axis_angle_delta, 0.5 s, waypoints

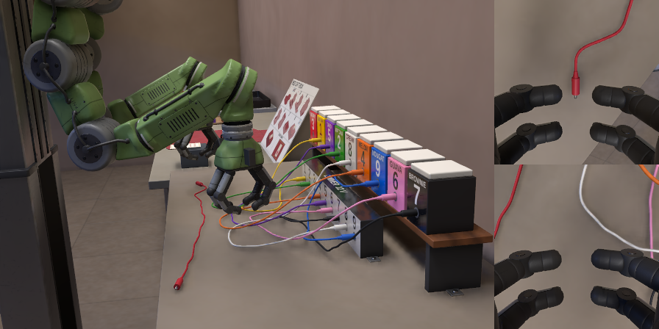R 378 -280 100, 1 1 -100, 92 39 1, 23, tips 19 -19 131, 18 20 131, -18 20 131, -18 -20 131. L 306 263 87, 0 0 -100, -90 -44 0, 23, tips 18 20 131, 18 -20 130, -18 -20 131, -18 20 131. Base. Camera 288 -1287 447, 10 97 -24, 99 -12 -5

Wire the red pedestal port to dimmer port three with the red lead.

right position: -11.9 -12.2 -2.8; rotation: -0.01 0.01 -1.00 32.5; gripper: 2.3; thumb: 0.0 0.0 0.0; index: 0.0 0.1 0.0; middle: 0.0 0.0 0.0; ring: 0.0 0.0 0.0
left position: 0.0 0.0 0.0; gripper: 2.3; thumb: 0.0 0.0 0.0; index: 0.0 0.0 0.0; middle: 0.0 0.0 0.0; ring: 0.0 0.1 0.0
base: 0.0 0.0 0.0
